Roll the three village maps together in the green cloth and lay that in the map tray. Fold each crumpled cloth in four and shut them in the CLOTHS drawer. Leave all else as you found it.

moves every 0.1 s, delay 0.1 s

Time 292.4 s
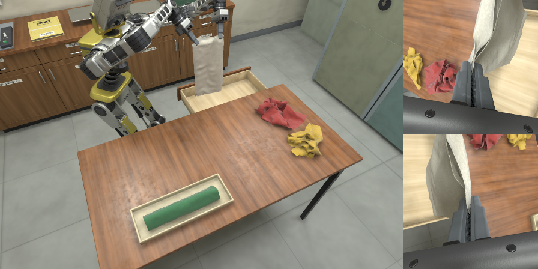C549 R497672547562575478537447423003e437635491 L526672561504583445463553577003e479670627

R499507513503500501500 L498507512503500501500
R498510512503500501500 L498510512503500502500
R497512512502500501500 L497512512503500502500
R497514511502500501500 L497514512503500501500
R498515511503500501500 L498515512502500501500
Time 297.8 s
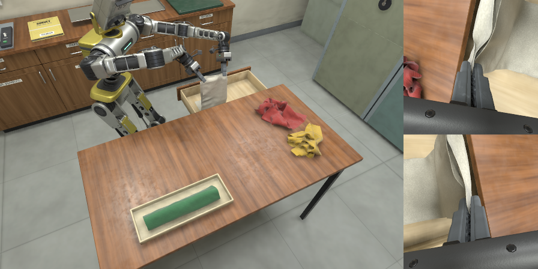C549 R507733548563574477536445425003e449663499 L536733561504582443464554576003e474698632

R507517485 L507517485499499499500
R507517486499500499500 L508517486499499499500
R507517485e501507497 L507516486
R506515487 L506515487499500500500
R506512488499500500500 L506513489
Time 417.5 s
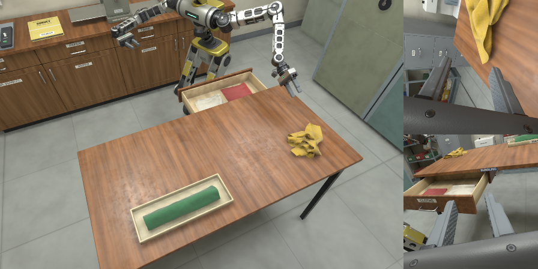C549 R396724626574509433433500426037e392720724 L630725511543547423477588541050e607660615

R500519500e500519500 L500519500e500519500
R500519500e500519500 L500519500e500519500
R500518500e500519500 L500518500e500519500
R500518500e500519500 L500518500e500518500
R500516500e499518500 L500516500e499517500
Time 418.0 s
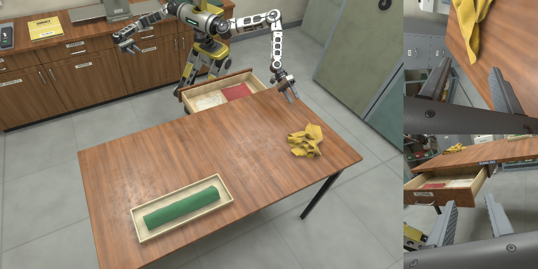C549 R396734626574509433433500426037e392730724 L630736511543547423477588541050e607671615

R500511500e499515501 L500511500e498512501
hold
hold
hold
hold
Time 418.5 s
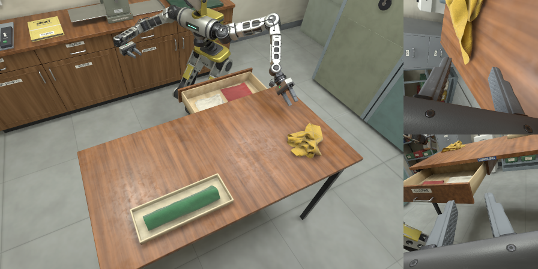C549 R396739626574509433433500426037e392736725 L631740511543547423477588541050e606676615

L500501500
L502502497500500500495
L509507487e503515492
L517513477500500500495
L521517470
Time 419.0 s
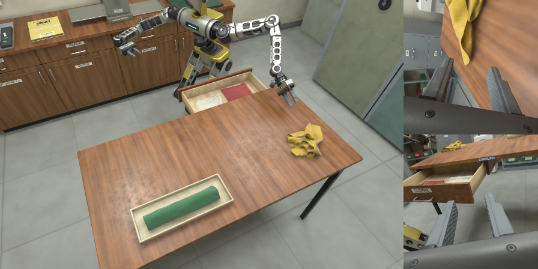C549 R396739626574509433433500426037e392736725 L632742509543547423477588541045e607679613

L523517468500500500495
L521514469
L519511473
L515507477
L512504480
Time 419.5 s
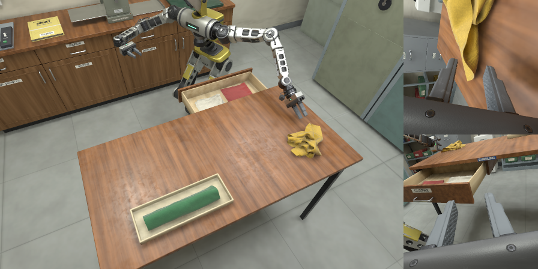C549 R396739626574509433433500426037e392736725 L644750492543547423477588541035e603690596

L510502482
L509501484
L506501489
L504500493
L503499494
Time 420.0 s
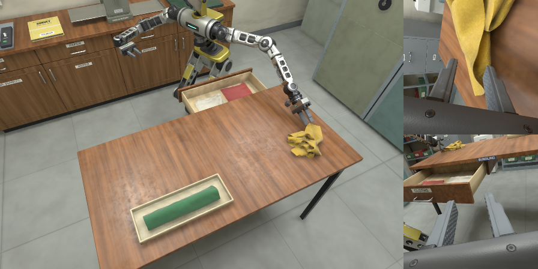C549 R396739626574509433433500426037e392736725 L649751483543547423477588541035e596694584

L503500494
L503500495
L504499495
Re500499500 L503499495e489503488
L503502496e489505488
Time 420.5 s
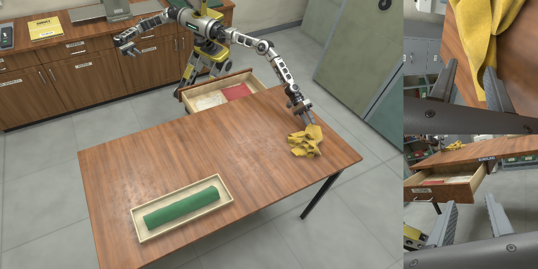C549 R396739626574509433433500426037e392735725 L650751480543546423477589540035e592695579

L500503496
hold
hold
hold
L500501501500500500504
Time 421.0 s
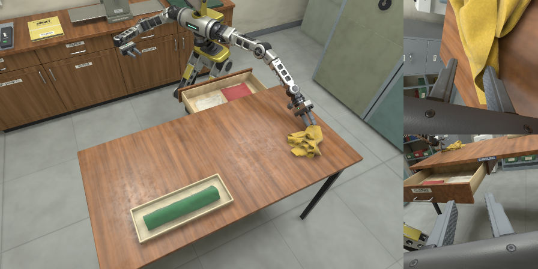C549 R396739626574509433433500426037e392736725 L651751479543547423477588541035e589697576

L499501500
L497502499
L496502499
L497502499
L499501497
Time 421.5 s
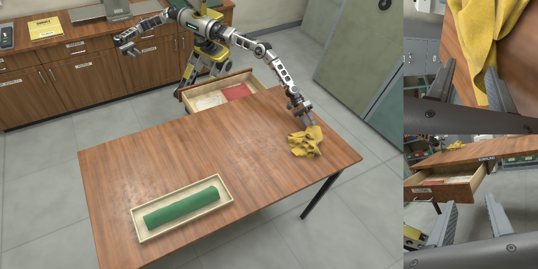C549 R396739626574509433433500426037e392736725 L650752479543547423477588541039e589697576

L501500495500500499503
L502500494
L502500494
L502501497
L501502499
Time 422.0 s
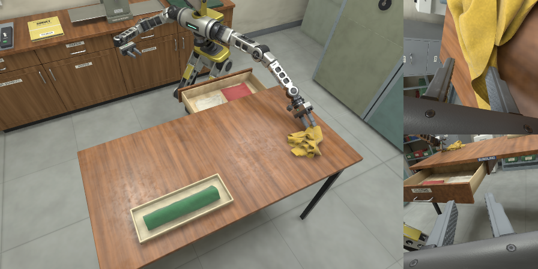C549 R396739626574509433433500426037e392736725 L650752476543546423477589541042e586701573

hold
hold
hold
hold
L501501501501500500489
L501502501500500500479
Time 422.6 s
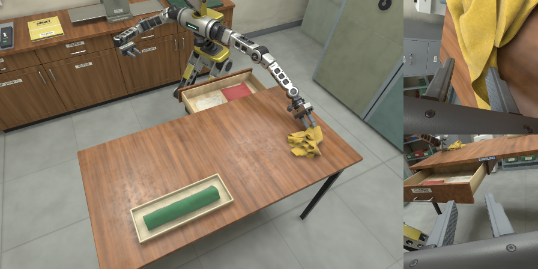C549 R396739626574509433433500426037e392736725 L651752476543546423477589541042e585703572

L500502500500500500500
L500503500500500500489
L499502500
L500502501500500500489e503502503
L499502500e504502504
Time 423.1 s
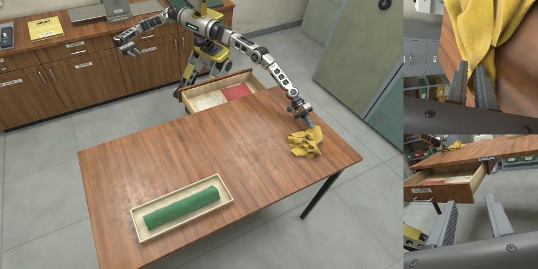C549 R396739626574509433433500426037e392736725 L651754476543547423477588541010e586703573

L500502500e503503503
Le501503502
hold
hold
hold
